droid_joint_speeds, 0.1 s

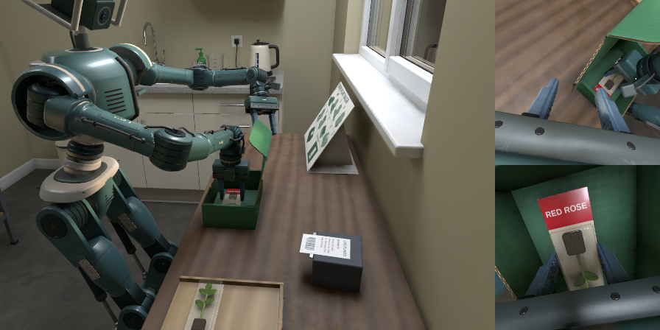R joints 73 9 -97 83 75 -79 -14, 434 21 30, 0 0 -100, 100 -1 0, 55. L joints 65 53 -61 93 99 -68 -23, 531 188 198, 20 -60 -78, -84 -51 18, 54. Torso joints 420. Base. Camera 619 -1022 618, -12 90 -41, 99 12 -2

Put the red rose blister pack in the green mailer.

[-0.03, 0.01, -0.02, 0.01, -0.04, 0.02, 0.03, 0.36, 0.00, 0.00, 0.00, -0.01, 0.00, 0.00, -0.01, 0.51, 0.000, 0.000, 0.000, 0.00]
